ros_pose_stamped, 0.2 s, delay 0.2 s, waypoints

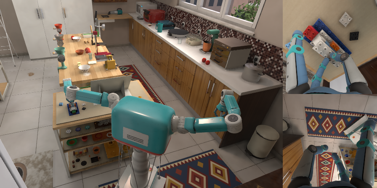R 357 -517 234, 1 0 -100, -7 100 0, 18, tips 0 -15 123, 95 0 110, 0 16 123, -96 0 108. L 139 787 102, 0 -1 -100, 74 -67 1, 8, tips 0 9 123, 85 0 117, 0 -12 123, -85 0 117. Base. Camera -956 -364 1202, 77 31 -56, 39 -92 4
right_pose: {position: {x: 0.3567, y: -0.5170, z: 0.2344}, orientation: {x: -0.034, y: 0.999, z: 0.000, w: 0.006}}
right_gripper: {position: 0.0184}
right_thumb: {thumb_x: 0.0000, thumb_y: -0.0155, thumb_z: 0.1234}
right_index: {index_x: 0.0948, index_y: 0.0000, index_z: 0.1099}
right_middle: {middle_x: 0.0000, middle_y: 0.0163, middle_z: 0.1233}
right_ring: {ring_x: -0.0960, ring_y: 0.0000, ring_z: 0.1083}
left_pose: {position: {x: 0.1390, y: 0.7867, z: 0.1021}, orientation: {x: 0.915, y: 0.404, z: -0.001, w: 0.007}}
left_gripper: {position: 0.0076}
left_thumb: {thumb_x: 0.0000, thumb_y: 0.0094, thumb_z: 0.1230}
left_index: {index_x: 0.0845, index_y: 0.0000, index_z: 0.1174}
left_middle: {middle_x: 0.0000, middle_y: -0.0116, middle_z: 0.1231}
left_ring: {ring_x: -0.0850, ring_y: 0.0000, ring_z: 0.1170}
base: {forward: 0.0000, left: 0.0000, turn_left: 0.000}

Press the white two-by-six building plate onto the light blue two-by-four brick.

right_pose: {position: {x: 0.3565, y: -0.5172, z: 0.2345}, orientation: {x: -0.036, y: 0.999, z: 0.000, w: 0.005}}
right_gripper: {position: 0.0198}
right_thumb: {thumb_x: 0.0000, thumb_y: -0.0161, thumb_z: 0.1228}
right_index: {index_x: 0.0971, index_y: 0.0000, index_z: 0.1076}
right_middle: {middle_x: 0.0000, middle_y: 0.0157, middle_z: 0.1227}
right_ring: {ring_x: -0.0958, ring_y: 0.0000, ring_z: 0.1086}
left_pose: {position: {x: 0.1391, y: 0.7865, z: 0.0964}, orientation: {x: 0.915, y: 0.404, z: 0.000, w: 0.005}}
left_gripper: {position: 0.0000}
left_thumb: {thumb_x: 0.0000, thumb_y: 0.0054, thumb_z: 0.1213}
left_index: {index_x: 0.0846, index_y: 0.0000, index_z: 0.1173}
left_middle: {middle_x: 0.0000, middle_y: -0.0052, middle_z: 0.1198}
left_ring: {ring_x: -0.0839, ring_y: 0.0000, ring_z: 0.1170}
